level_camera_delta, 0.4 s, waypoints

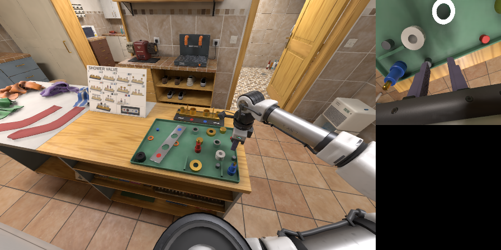R 209 444 362, 1 100 1, 38 -2 93, 31. Base. Camera 1381, 0 67 74, 100 0 0

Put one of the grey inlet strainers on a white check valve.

R503517468499479501500 B500500500
